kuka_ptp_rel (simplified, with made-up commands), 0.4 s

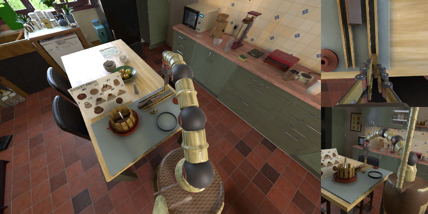R joints 11 56 10 48 0 66 -118, 822 -160 132, -1 0 -100, 96 28 -1, 9. Torso joints 356. Base. Camera 51 166 911, 53 -19 -83, -33 -94 0

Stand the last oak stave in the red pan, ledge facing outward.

PTP_REL {A1 -0.34, A2 -2.68, A3 0.26, A4 1.80, A5 -0.07, A6 0.25, A7 -0.63}
GRIP(0.0)
